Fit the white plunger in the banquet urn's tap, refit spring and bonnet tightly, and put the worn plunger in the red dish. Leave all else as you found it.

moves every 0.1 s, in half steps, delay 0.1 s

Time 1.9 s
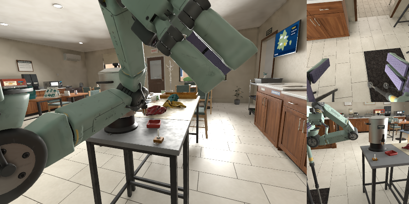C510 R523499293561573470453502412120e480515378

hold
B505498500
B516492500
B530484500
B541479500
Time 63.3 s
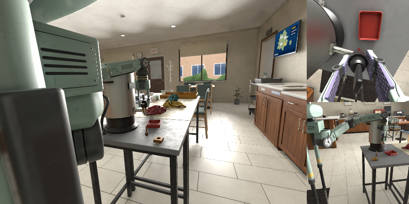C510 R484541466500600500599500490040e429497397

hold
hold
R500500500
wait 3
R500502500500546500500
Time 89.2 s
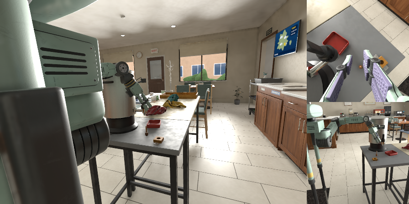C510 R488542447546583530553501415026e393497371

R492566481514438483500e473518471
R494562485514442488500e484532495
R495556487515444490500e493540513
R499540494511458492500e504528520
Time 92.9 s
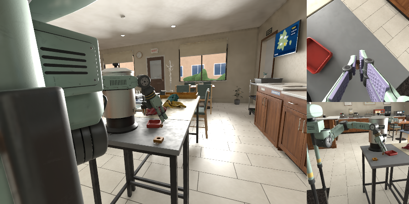C510 R513559448541589519542500409006e410505390

R523502533498564526500
R508502539500564525500
R494504544503564526500
R480506552507566526500
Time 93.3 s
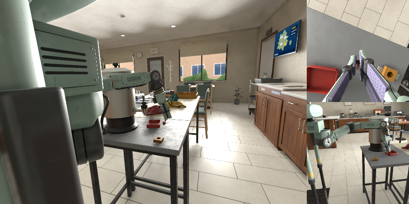C510 R519559454528596499495500400006e430508401

R467508557510564527500
R455508560513564525500
R448510564517564523500
R444510569519564522500
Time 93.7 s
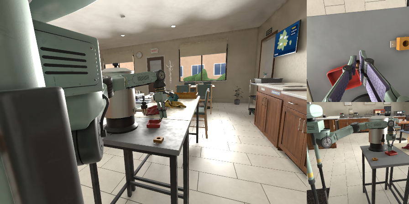C510 R513560466508600495450500413006e445508404

R446510568520564521500
R451512561523562517500
R460514549523556513500
R474514532518544508500
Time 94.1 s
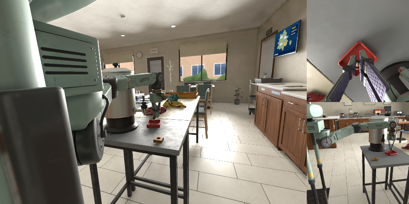C510 R502563479495600507416500445006e448508405

R490514515512530505500
R497508504506516503500
hold
R500500500
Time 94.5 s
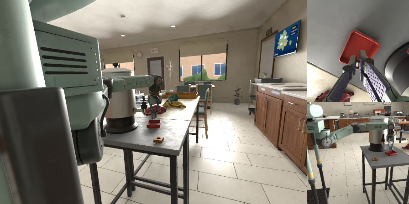C510 R499565483493598518406500467006e443509404

hold
R500502500
R499510498
R497520499
R497526499
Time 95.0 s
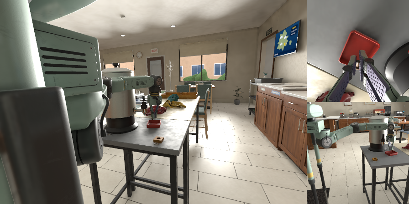C510 R499567483493598518406500467006e443509404

R498526501
R500522500
R500520500500500500521
hold
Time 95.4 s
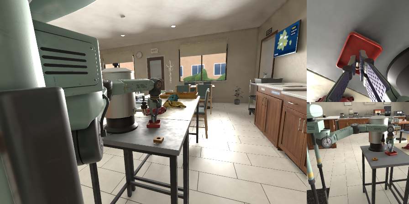C510 R499572483493598518406500467006e442511405

R500504500
hold
hold
hold
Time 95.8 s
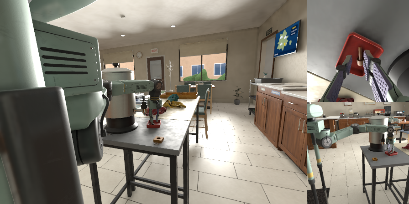C510 R499573483493598518406500467027e442512405

hold
hold
hold
hold
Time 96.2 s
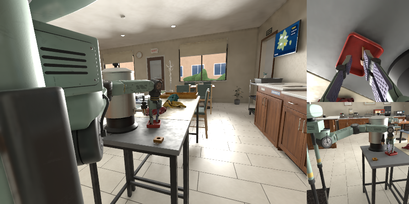C510 R499573483493598518406500467027e442512405

hold
hold
hold
R500476500
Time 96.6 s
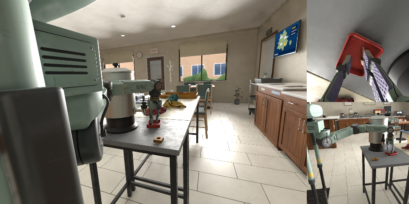C510 R499573483493598518406500467027e442512405

R504450495497500499540
R523428479491500496540
R540426460481500494540
R562432442472500490540
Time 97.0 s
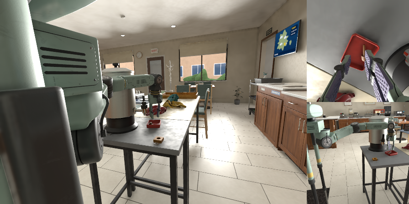C510 R501562480495599513406500467037e443508404

R570444432467500489540
R573450429464500488540
R575450428464500488540
R573452429467500489533
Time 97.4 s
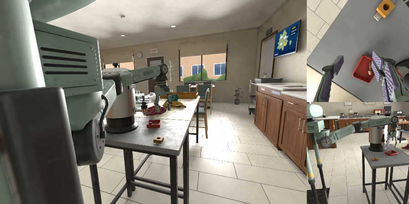C510 R516549466504599489406500467072e454505405

R565456435469500489500
R550466450476500493500
R535478468483500493500
R517490484491500496500
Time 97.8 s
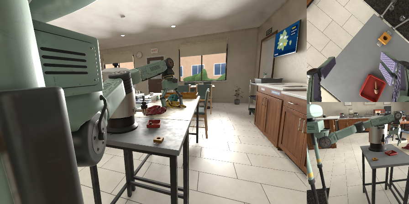C510 R528541453510595470406500467100e465504404

R504498495
hold
hold
hold
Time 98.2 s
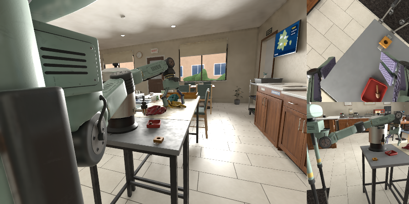C510 R530540452511594468406500467100e467505404

hold
hold
hold
hold
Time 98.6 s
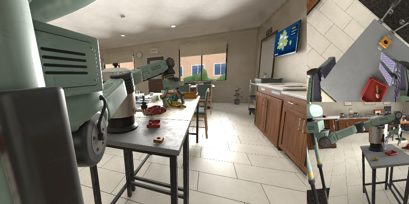C510 R530540452511594468406500467100e467505404

hold
hold
hold
hold
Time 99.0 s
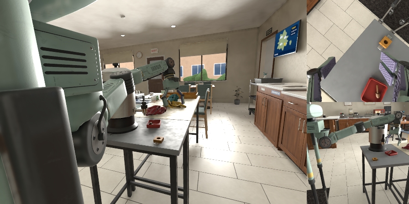C510 R530540452511594468406500467100e467505404

done
